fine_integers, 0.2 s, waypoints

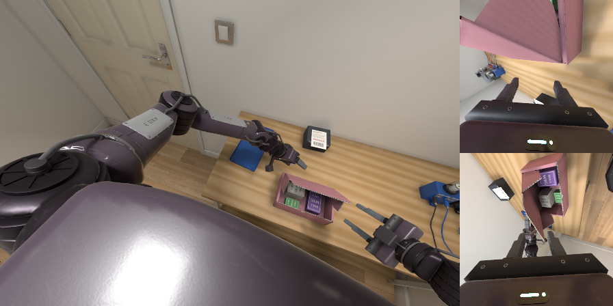R 379 -243 291, 53 57 -63, -83 19 -52, 46. L 568 -63 134, 22 -70 -68, 26 72 -65, 73. Head 27 58. Camera 116 30 814, 46 24 -85, 46 -89 0
37895,-24326,29137,-15879,15994,438,4613,56755,-6341,13395,2272,26242,-10561,7343,4788,10162

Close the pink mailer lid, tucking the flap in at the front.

39382,-21406,29016,-17383,14876,469,4613,56816,-9943,12085,3240,26013,-12116,7343,4785,10162
